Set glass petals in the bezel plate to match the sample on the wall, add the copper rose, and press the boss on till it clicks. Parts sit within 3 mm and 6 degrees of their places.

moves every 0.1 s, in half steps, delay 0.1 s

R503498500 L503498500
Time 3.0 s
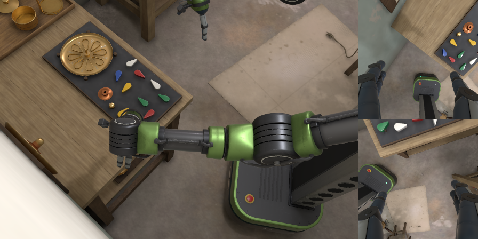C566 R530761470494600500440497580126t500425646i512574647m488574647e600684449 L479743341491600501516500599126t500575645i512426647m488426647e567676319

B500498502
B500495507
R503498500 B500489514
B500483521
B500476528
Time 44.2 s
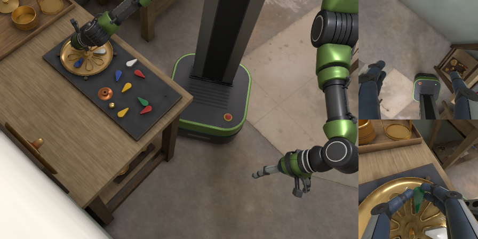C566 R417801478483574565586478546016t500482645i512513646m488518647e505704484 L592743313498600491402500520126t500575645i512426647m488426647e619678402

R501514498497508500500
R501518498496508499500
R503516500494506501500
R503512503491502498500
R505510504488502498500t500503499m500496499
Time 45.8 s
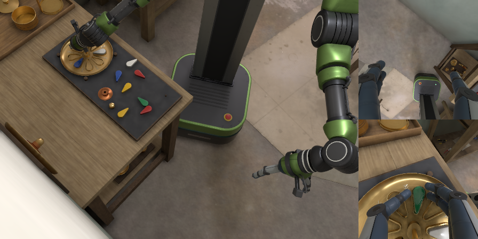C566 R417806477487578561588481544029t500476645i512523647m488523646e502703483 L592743313498600491402500520126t500575645i512426647m488426647e619678402

Rt500496501
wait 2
R503484503498500499500
R506468499498498499500t500494501i500502500m500502500
R520452485498494499500t500497500
R539442464498490499500t500501499
R566442437497482500500
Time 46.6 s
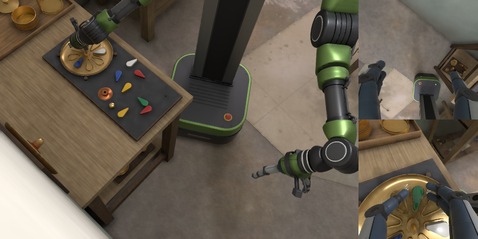C566 R420799474485579559586481547035t500472646i512524647m488525646e508704486 L591743313499600491402500520126t500575645i512426647m488426647e619678402

R588444416497476500500
R603452401497472500500
R612462392497470500500t500501500
R615472389497470500500
R616480388497470497500
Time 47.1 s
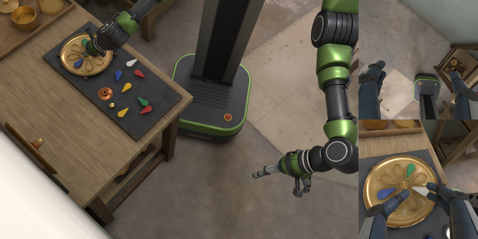C566 R440790453474580554576482563033t500474645i512525647m488525646e520704495 L592743313498600491402500520126t500575645i512426647m488426647e619678402

R616486388497470497500
R616494385497470497500
R617502386497470497500
R617508386495470496500
R617516386495470496500
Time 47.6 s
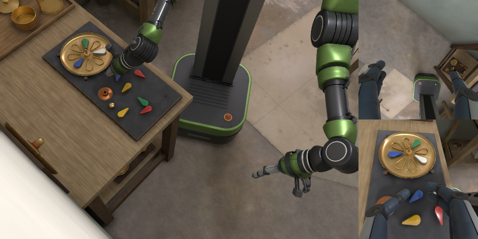C566 R460789433465581547562483576033t500474645i512525647m488525646e518704496 L592743313499600491402500520126t500575645i512426647m488426647e619677402

R617522386495470496500
R611530391497472497500
R601536399497474497500
R582542420497478497500
R563544440497484497500
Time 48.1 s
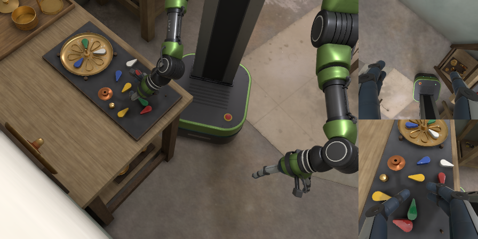C566 R480795412457582538546483587033t500474645i512525647m488525646e516704484 L592743313498600491402500520126t500575645i512426647m488426647e619678402

R540534466497490497500
hold
hold
hold
hold
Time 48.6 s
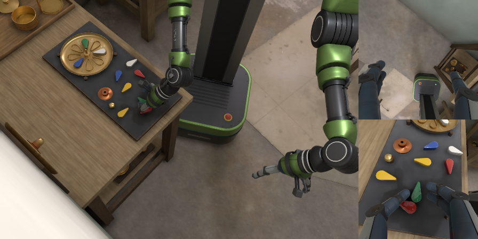C566 R485799407457583535542484589033t500474645i512525647m488525646e516704478 L592743313498600491402500520126t500575645i512426647m488426647e619678402

hold
R501524498
R500544497
R501548498
R503534500
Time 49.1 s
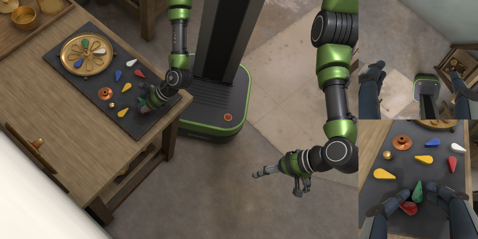C566 R484804407457583536542484589033t500474645i512525647m488525646e516703474 L592743313498600491402500520126t500575645i512426647m488426647e619678402

R503518503
hold
hold
R502502504
hold
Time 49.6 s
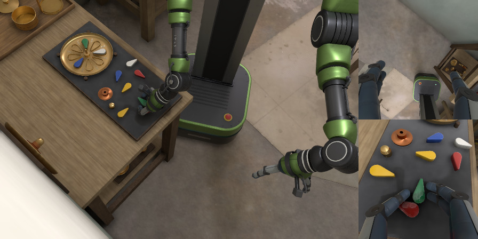C566 R485806406457583535542484589033t500475645i512525647m488525646e516703472 L592743313498600491402500520126t500575645i512426647m488426647e619678402

Rt500500501
Rt500503501i500496500m500496500
Rt500504501i500495500
Rt500505500i500495500m500496500
Rt500506500i500495500m500496500
Rt500506500i500495500m500496500
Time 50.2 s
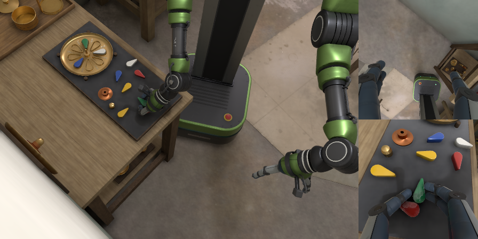C566 R484806406457583535542485589023t500480646i512519647m488521646e516703472 L592743313498600491402500520126t500575645i512426647m488426647e619678402

Rt500504500m500495500
Rt500501500i500499500m500499500
Rt500504498i500498499m500497499
Rt500509497i500495498m500494498
Rt500511496i500493497m500492497
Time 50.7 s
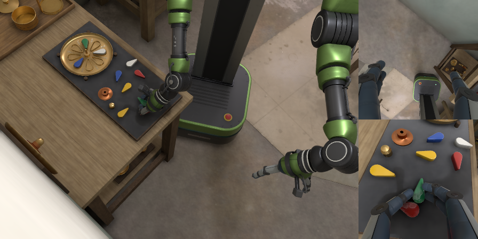C566 R484807406457583535542484589017t500483645i512515646m488519647e516703472 L592743313498600491402500520126t500575645i512426647m488426647e619678402

R502498504t500509496
R502488504t500509497i500493498m500490497
R499476504
R482472516500506500500t500504499i500499500m500491498
R459476531498512499500t500501500i500504501m500493498
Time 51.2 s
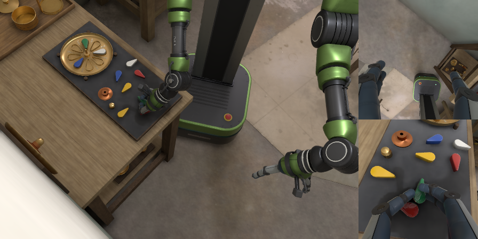C566 R484804407457583536543484589012t500485644i512509644m488521647e516703474 L592743313498600491402500520126t500575645i512426647m488426647e619678402

R427480552498522499500
R402484570498530499500
R382486583498536496500
R375488589497538497500t500504499
R369490592497538497500t500505498i500499500m500493498
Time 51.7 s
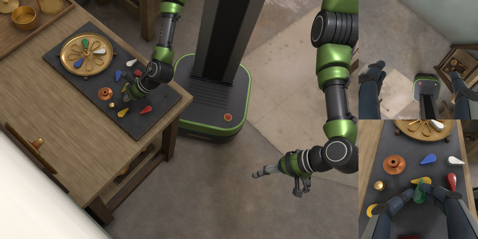C566 R465801420467585542559484579016t500483645i512513645m488520647e514704483 L592743313498600491402500520126t500575645i512426647m488426647e619678402

R369490592498538499500t500506498i500498500m500492498
R370494595498538499500t500507497i500497499m500491497
R369496592497538500500i500497499m500490497
R377498589497536500500t500508497i500497499m500489496
R386500581497532500500m500488496
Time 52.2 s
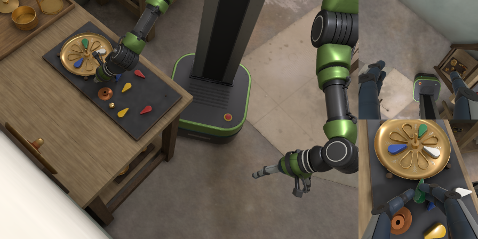C566 R439800438481586547577484561013t500485644i512510644m488520647e510704483 L592743313498600491402500520126t500575645i512426647m488426647e619678402

R408502567497526500500
R430504552497520500500
R459502531500512500500
R481500518
Rt500506498i500501500m500489496
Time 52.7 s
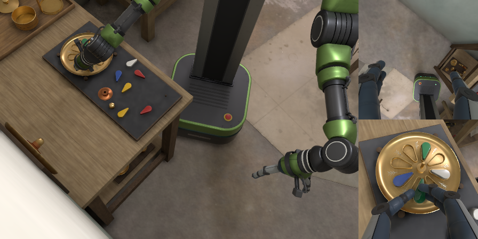C566 R426801447488587548585484551012t500485644i512509644m488520647e504703480 L592743313498600491402500520126t500575645i512426647m488426647e619678402

Rt500502500i500503501m500492497
Rt500501500i500504501
Rm500493498
R502500501499500502500t500503499i500502501
R500508500499502502500t500504499
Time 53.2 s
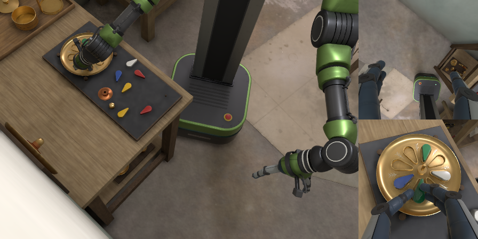C566 R425801447488587549585484550016t500483645i512512645m488519646e504703480 L592743313498600491402500520126t500575645i512426647m488426647e619678402

R497514500500502503500
R497518500
R497516500503502503500
R502514501507502503500
R503510503510502503500t500503499m500495499
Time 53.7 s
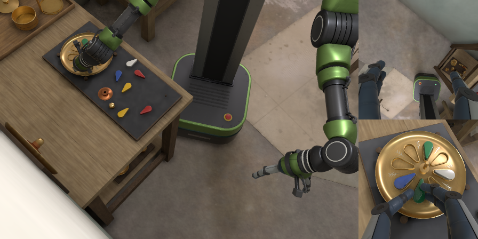C566 R424805447487586550586484549016t500483645i512513645m488519646e501702477 L592743313498600491402500520126t500575645i512426647m488426647e619678402

R503504503510500503500t500501500m500498500
R503502503t500499500i500501500m500501500
Rt500497500i500503500m500502500
Rt500496500i500504500m500503499
Rt500495500i500505500m500504500
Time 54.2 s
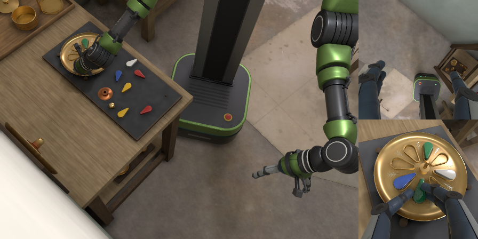C566 R424806447486583554586483548021t500480645i512516645m488522646e498701474 L592743313498600491402500520126t500575645i512426647m488426647e619678402

Rm500504500
Rt500496500m500502500
Rt500496500m500499500
Rm500497500
hold
Rt500497501
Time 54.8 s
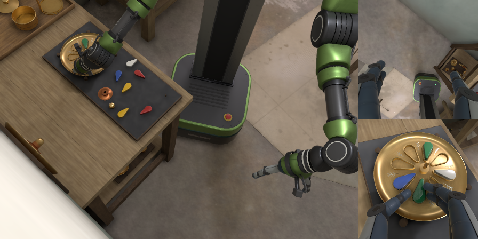C566 R424806447486583554586483548026t500477645i512519646m488523647e498701474 L592743313498600491402500520126t500575645i512426647m488426647e619678402

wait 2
R503482503t500498501
R506470502498498499500t500496501i500504500m500502500
R531464499497490500500i500505501
R562468496497478500500t500499500i500505501
R607476494496464499500t500501500
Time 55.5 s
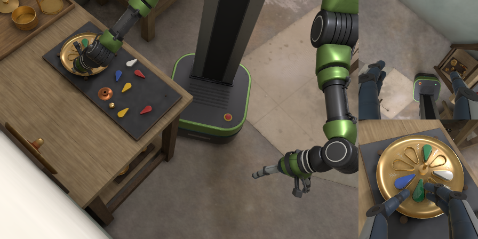C566 R428801446484584552584483552033t500473646i512522646m488524647e505703480 L591743313499600492402500520126t500575645i512426647m488426647e619678402

R641480490496450499500
R667484490494442498500i500501500
R677488488493438497500
R671494489493438497500
R660500490494442495500
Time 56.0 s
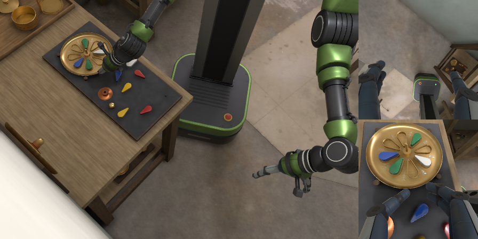C566 R454798444469585542562485577032t500474646i512524646m488524647e522703503 L592743313498600491402500520126t500575645i512426647m488426647e619678402

R630506492495454496500
R600510493497466495500
R562508496498478496500
hold
hold
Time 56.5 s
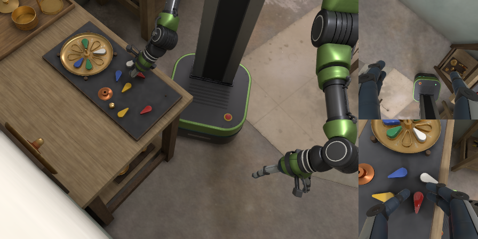C566 R475799442461587530538486591033t500474646i512524646m488524647e520701515 L592743313498600491402500520126t500575645i512426647m488426647e619677402

R509502502
R506502502
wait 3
R504502501
R506502499
hold
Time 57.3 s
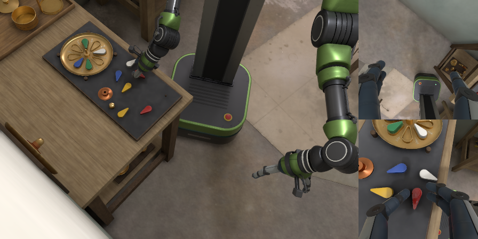C566 R476799442461587529537486592033t500474646i512524646m488524647e520701515 L592743313498600491402500520126t500575645i512426647m488426647e619677402

hold
hold
R503524500
R501544498
R501550498
R503538500
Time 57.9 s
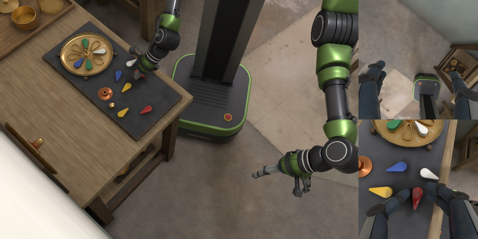C566 R476803441461587529537486592033t500474646i512524646m488524647e520702512 L592743313498600491402500520126t500575645i512426647m488426647e619677402

R503522503
hold
Rt500499500
hold
hold
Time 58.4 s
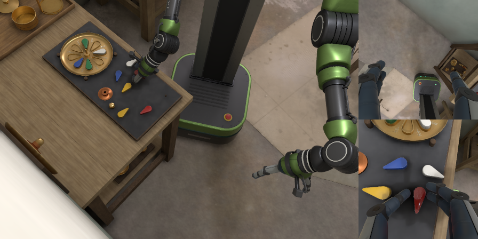C566 R476806441461587529537486592032t500475646i512524646m488524647e519702510 L592743313498600491402500520126t500575645i512426647m488426647e619677402

hold
Rt500505500i500495500m500495500
hold
Rm500495500
Rt500505500i500495500m500495500
Rt500504500i500495500m500495500
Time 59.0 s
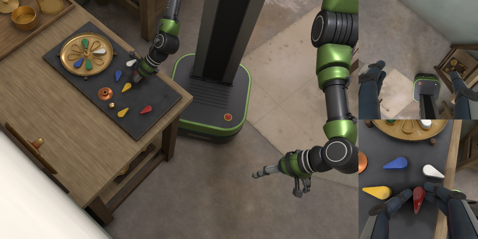C566 R476807441461587529537486592022t500480645i512519646m488519647e519702510 L592743313498600491402500520126t500575645i512426647m488426647e619677402

Rt500503499i500498499m500497499
Rt500506498i500496499m500495498
Rt500510496i500495498m500492497
R505496504
R505484504t500509497i500495498m500491497
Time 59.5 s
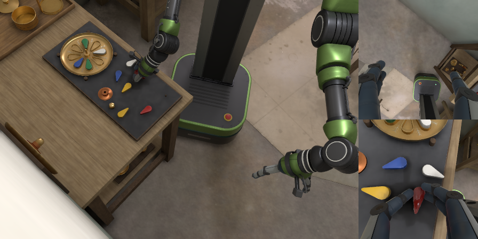C566 R476806441461587529537486592015t500484644i512512645m488519647e520702510 L592743313498600491402500520126t500575645i512426647m488426647e619677402

R502472504500508500500t500506498i500498499
R495466503500522500500t500502500i500502501m500492498
R487466507500542500500
R477468510500562500500i500502501
R470472512502578501500t500502499i500502500m500494498
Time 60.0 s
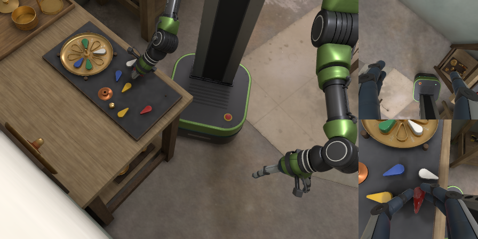C566 R474801442468588536553486583016t500482645i512513645m488519647e520702510 L592743313498600491402500520126t500575645i512426647m488426647e619677402

R465474515502588501500t500503499i500501500
R465478515502592501500t500505499i500499500m500493498
R465480518502594501500t500506498
R465482518502596501500t500507497i500498499m500492497
R464482520504596501500t500508497i500497499m500490497
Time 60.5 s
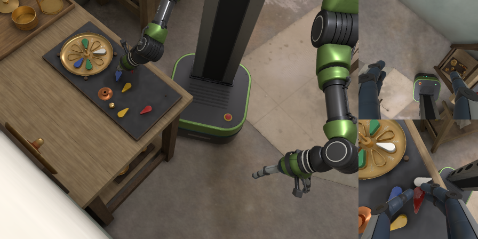C566 R468797446495588548592485537016t500483645i512513645m488519647e519704497 L592743313498600491402500520126t500575645i512426647m488426647e619678402

R462484518504594501500i500497499m500489496
R462486518503594500500
R464486520503594500500t500508498m500488496
R464486520503594500500i500498499
R464488520503594500500
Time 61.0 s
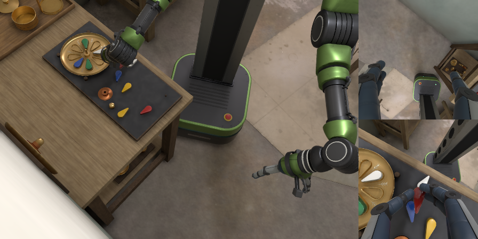C566 R461794449526587542595485473014t500484645i512511644m488519647e512704485 L592743313498600491402500520126t500575645i512426647m488426647e619678402

R465488521503594500500
R465490521502594501500
R465490521500594500500t500507498i500499500
R465492521500594500500t500504498i500501500m500490497
R467492522501594498500
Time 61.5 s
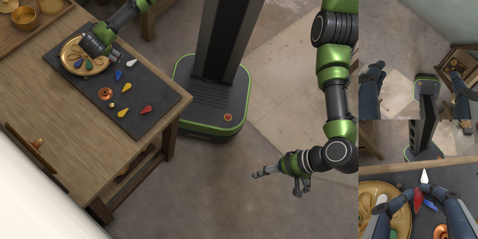C566 R454792452547586518559484421014t500484645i512511645m488519647e501703479 L592743313498600491402500520126t500575645i512426647m488426647e619678402

R467492522501594498500
R468492521501594498500t500503499i500502501m500492498
R468494521501594498500t500502500m500493498
R468494521501594498500
R470496522500592500500
